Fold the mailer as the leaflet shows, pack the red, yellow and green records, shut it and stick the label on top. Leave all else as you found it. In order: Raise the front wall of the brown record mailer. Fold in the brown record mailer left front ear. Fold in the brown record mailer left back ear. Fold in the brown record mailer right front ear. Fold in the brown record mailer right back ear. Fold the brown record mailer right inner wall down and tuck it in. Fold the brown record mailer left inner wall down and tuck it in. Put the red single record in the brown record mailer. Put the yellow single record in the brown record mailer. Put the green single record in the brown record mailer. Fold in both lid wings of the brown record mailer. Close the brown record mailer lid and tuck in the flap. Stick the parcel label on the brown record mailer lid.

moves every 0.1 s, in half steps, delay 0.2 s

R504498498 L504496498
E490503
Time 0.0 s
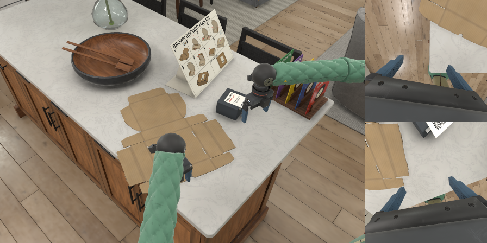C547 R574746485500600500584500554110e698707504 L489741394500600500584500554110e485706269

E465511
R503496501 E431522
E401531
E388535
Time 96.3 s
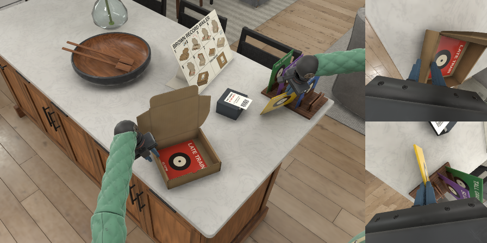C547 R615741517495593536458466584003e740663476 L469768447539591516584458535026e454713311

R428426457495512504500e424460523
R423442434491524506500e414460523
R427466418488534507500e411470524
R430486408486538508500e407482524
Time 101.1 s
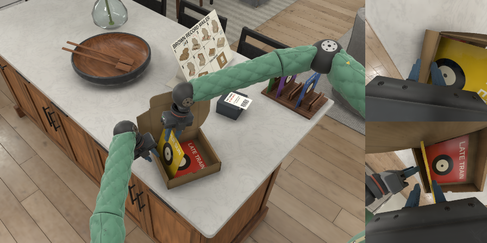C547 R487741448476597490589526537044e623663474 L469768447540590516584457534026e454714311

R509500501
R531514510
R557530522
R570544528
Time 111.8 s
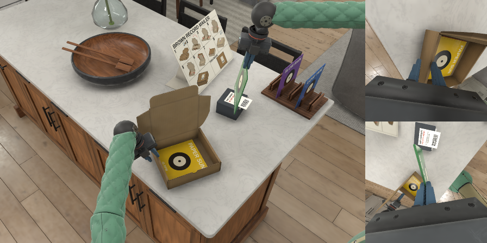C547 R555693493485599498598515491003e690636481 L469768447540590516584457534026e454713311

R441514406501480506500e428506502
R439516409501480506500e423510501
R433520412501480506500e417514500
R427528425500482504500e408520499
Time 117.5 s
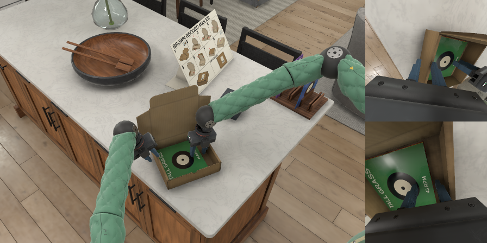C547 R514777460487599495592514538044e638674482 L469768447540590516584457534026e454714311

hold
hold
hold
R467498503
R440502505
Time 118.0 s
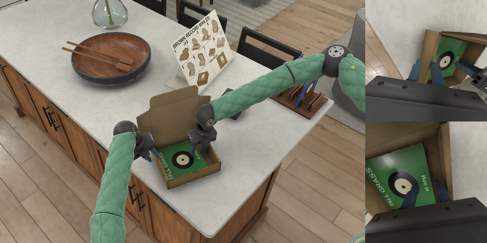C547 R514777460487599495592514538044e638674482 L469768447540590516584457534026e454714311

R450510501
R483514501
R508506505
R517502511
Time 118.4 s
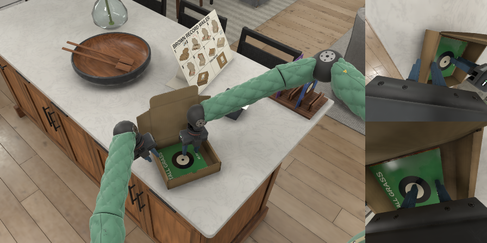C547 R505778460488599495592513538044e630677479 L469768447540590516584457534026e454714311

R520502513e502508501
R518502509e502510501
R513502506
R509498501
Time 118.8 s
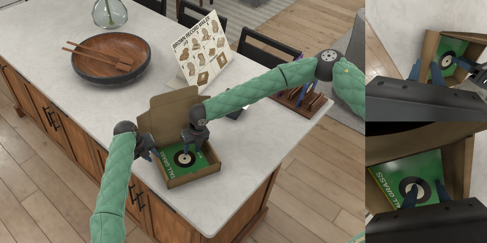C547 R508778463487599495592514538044e632676480 L469768447540590516584457534026e454714311

R507492500
R504486500
R503486499
R503492499
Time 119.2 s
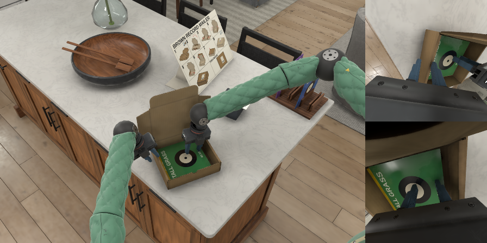C547 R508777463487599495592514538044e633676480 L469768447540590516584457534026e454714311

hold
hold
R508452498 L493472496501510506512
R514410497500498500500e509466501 L483440494502524508500
R521392497500484500500e518454502 L478420493504536512500
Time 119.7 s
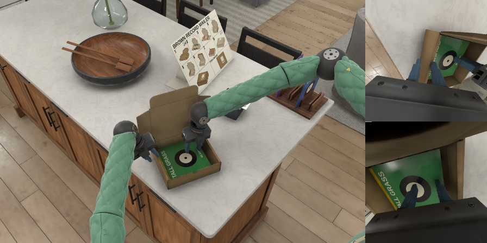C547 R509776463487599495592514538044e635674481 L469768447540590516584457533026e454713311

R529406495503468499494e518464502 L480424494506544513500
R541420507504456498500e525482506 L478430498505548515500
R548432518504448498500e528490508 L477432502505548515500
R550440525504444498500e534494510 L477436507505548515500
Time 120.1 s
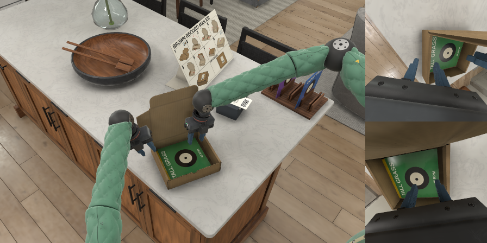C547 R513757462488599495585513551044e642664482 L463754446536593509593464508038e453705314

R548442526504442498500e531494508 L476436508505550515500
R542434527504442498500e523492505 L475434510505550515500
R536430525504442498500e515490502 L476434511505550515500
R526430531504442498500e507492500 L480434513505548515500
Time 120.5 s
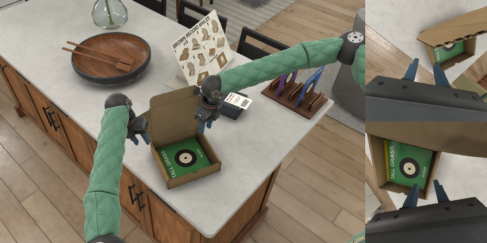C547 R522744468492599493558510581038e652659484 L458741447528596501593474473038e453697320

R520430536504442498500e501492498 L484434518505550515500
R513432544504442498500e490494496 L488436523505548515500
R509434546506442499500e486494496 L499436528505548515500
R506436546506442499500e482496495 L508438529505548515500
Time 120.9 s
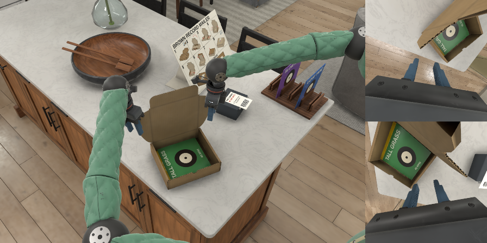C547 R527730475496600494520507598038e656655484 L453728450517598497579484441038e455689327

R503434547506442499500e475496494 L516440531505550515500
R493434545506442499500e463496491 L523444534506548513500
R482444543504446498500e451500488 L525454535506542513500
R474470533504466498500 L523474534505528508500
